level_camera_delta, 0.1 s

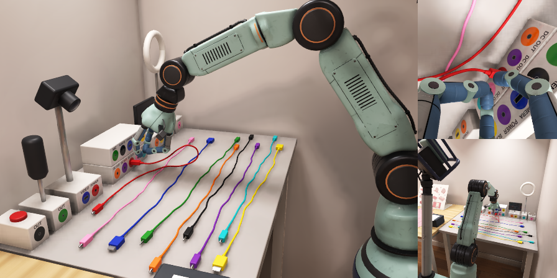R -182 386 948, -41 90 13, -86 -43 29, 11, tips 0 -6 133, 15 8 146, -16 8 147. Base. Camera 446, -1 35 94, 100 2 0

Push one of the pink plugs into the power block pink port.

R501499494500496500498t500475504i488494486m512494486
